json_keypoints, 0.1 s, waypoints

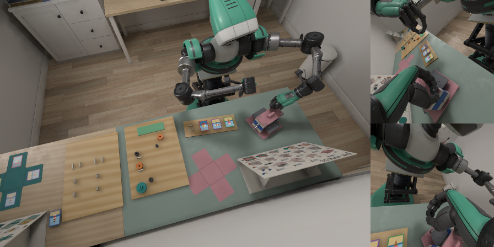R 393 -9 204, 0 0 -100, -81 59 -1, 16, tips 15 32 124, 24 62 125, 5 64 125, -10 43 56, -22 42 51. L 481 195 123, 0 1 -100, 8 100 1, 21, tips 16 -29 124, 24 -64 125, 7 -66 126, -11 -43 56, -22 -42 51. Base. Camera 886 -415 1021, -43 7 -90, 24 97 -4
{"right": {"points": [392.1, -8.0, 323.6, 407.0, -19.1, 203.7, 378.1, 2.0, 203.5], "thumb": [14.7, 32.1, 124.0], "index": [24.1, 62.2, 125.0], "middle": [4.9, 63.6, 124.8], "ring": [-9.9, 43.2, 55.5], "little": [-21.8, 42.1, 50.7]}, "left": {"points": [480.4, 193.7, 242.8, 482.4, 215.0, 122.9, 479.1, 174.2, 122.6], "thumb": [16.2, -29.0, 124.3], "index": [24.2, -64.1, 125.3], "middle": [6.5, -65.9, 125.9], "ring": [-10.5, -42.5, 55.9], "little": [-22.0, -42.0, 50.6]}, "base": [0.0, 0.0, 0.000]}

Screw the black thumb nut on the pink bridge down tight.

{"right": {"points": [392.9, -8.4, 323.5, 401.4, -15.0, 203.5, 384.4, -2.5, 203.4], "thumb": [16.5, 52.8, 116.3], "index": [22.1, 51.6, 121.2], "middle": [5.1, 53.0, 120.2], "ring": [-10.2, 42.6, 55.6], "little": [-21.4, 42.1, 50.6]}, "left": {"points": [480.3, 194.2, 242.9, 481.5, 216.7, 123.1, 478.2, 173.6, 122.7], "thumb": [16.2, -27.5, 124.3], "index": [24.0, -64.9, 125.2], "middle": [6.5, -68.2, 126.0], "ring": [-10.6, -42.5, 55.9], "little": [-21.5, -41.9, 50.6]}, "base": [0.1, 0.2, 0.000]}
